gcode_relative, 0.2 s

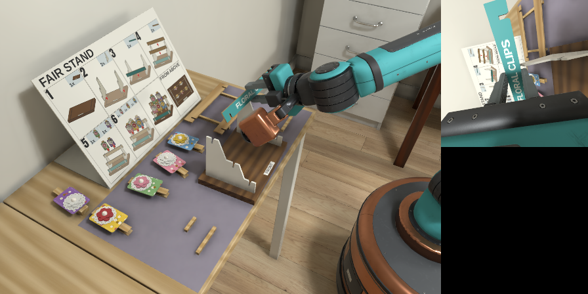R 555 407 173, 88 -1 -48, -48 -14 -87, 27. Base. Camera 99 1033 720, 49 -54 -69, -74 -67 0

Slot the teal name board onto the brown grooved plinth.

G91 G1 X-32.8 Y16.0 Z-25.8 A3.3 B-8.9 C4.7 S0.0
